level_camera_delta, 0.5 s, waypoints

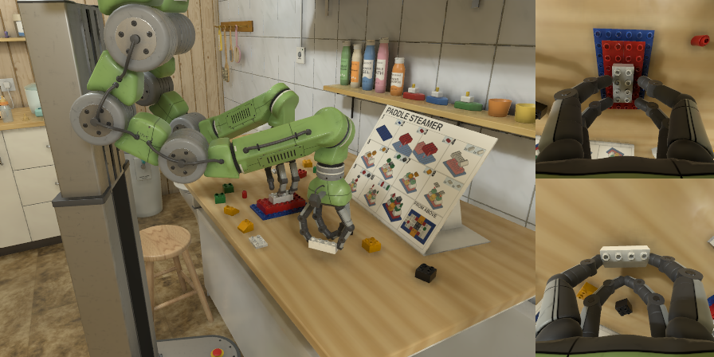R 129 453 786, 0 100 -1, -88 1 48, 56, tips 18 -35 146, 18 37 146, -18 3 147, -18 -6 146. L 31 438 1043, 0 100 0, -42 0 91, 34, tips 19 25 145, 18 -25 145, -18 -25 145, -18 24 146. Base. Camera 1360, -1 36 93, 100 2 0

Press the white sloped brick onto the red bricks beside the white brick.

R500468670501546500486t500534488i500450479m500457464r500543466 L565444616500536500539t500520502i500481502m500480501r500522501 B500500500
